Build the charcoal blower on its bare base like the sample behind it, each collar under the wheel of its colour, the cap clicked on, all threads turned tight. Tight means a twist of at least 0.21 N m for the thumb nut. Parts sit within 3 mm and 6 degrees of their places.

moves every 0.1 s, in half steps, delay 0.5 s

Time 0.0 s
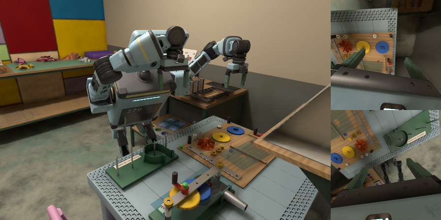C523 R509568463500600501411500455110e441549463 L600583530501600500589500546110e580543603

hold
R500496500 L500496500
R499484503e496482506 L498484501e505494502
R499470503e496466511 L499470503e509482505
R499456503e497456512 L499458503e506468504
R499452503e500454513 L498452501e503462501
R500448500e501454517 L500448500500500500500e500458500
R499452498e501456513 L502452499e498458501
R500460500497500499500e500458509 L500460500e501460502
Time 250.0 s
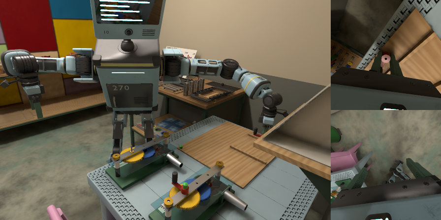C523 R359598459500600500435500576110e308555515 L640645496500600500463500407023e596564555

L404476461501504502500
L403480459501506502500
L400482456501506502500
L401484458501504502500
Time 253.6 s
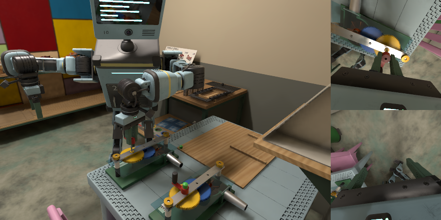C523 R359598459500600500435500576110e308555515 L469612425500600501440500420023e531556470

L502508499
L502510499
L500508500
L500508500
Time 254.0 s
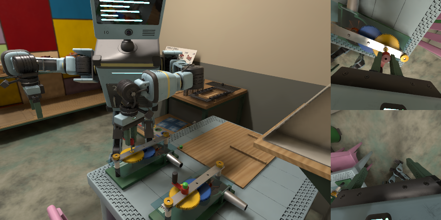C523 R359598459500600500435500576110e308555515 L468612425500600500440500420023e531556470

L500508500
L500508500
L500508500
hold
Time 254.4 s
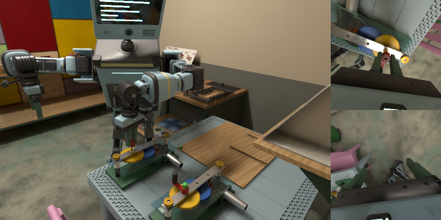C523 R359598459500600500435500576110e308555515 L469614424500600500440500420023e531557470

hold
hold
L500510500
L500520500
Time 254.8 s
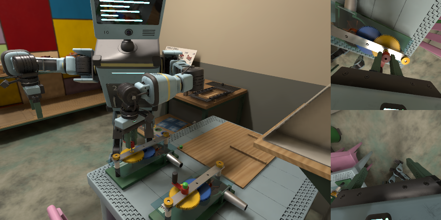C523 R359598459500600500435500576110e308555515 L469615424500600500440500420023e531558470

L500522500
L498518501
L498512501
L500508500
hold
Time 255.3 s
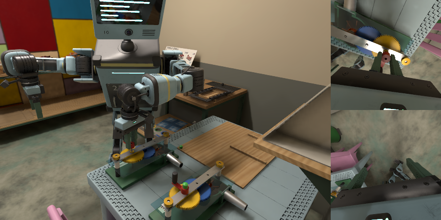C523 R359598459500600500435500576110e308555515 L469616424500600500440500420023e531558470

hold
hold
L500500500500500500510
hold
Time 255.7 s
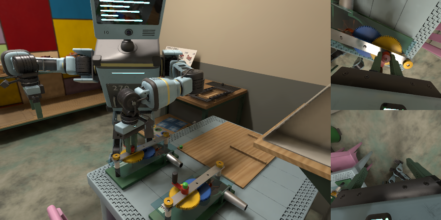C523 R359598459500600500435500576110e308555515 L469620424500600500440500420023e531561470

hold
hold
L500494500
L500482500
L507462506
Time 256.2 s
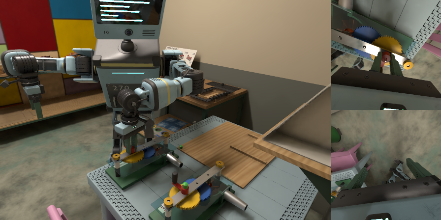C523 R359598459500600500435500576110e308555515 L469621424500600500440500420026e531561470

L518440514e523466507
L537442527500502500500e544460515
L559462545500504500500
L576486557500504500500
